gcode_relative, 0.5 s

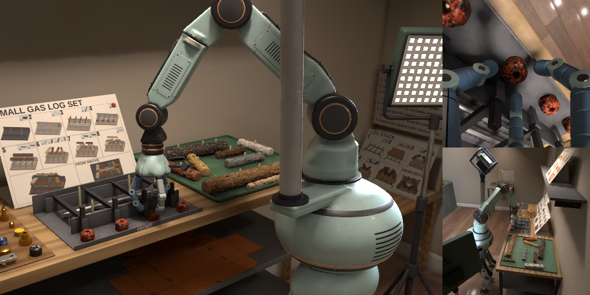R 287 365 43, -10 6 -99, -34 94 9, 49, tips 0 -33 146, 28 16 146, -28 16 147. Base. Camera -848 1095 636, 73 -62 -30, -64 -77 3

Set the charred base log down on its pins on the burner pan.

G91 G1 X15.4 Y-15.6 Z70.6 A-0.4 B0.2 C-4.9 S64.8
M100 (index) -1.3 0.0 0.0
